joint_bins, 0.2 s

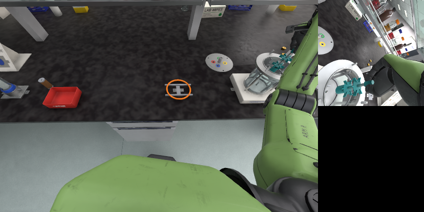R joints 60 32 67 -86 -15, 657 -519 1098, -5 -43 -90, 96 -25 7, 5, tips 15 35 124, 24 56 125, 6 54 125, -10 43 56. Torso joints 687. Base. Camera 115 8 1424, 48 6 -87, 13 -99 0

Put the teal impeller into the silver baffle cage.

113 127 129 138 138 0 128 128 128 128 128 128 128 128 128 128 128 128 128 128 128 128
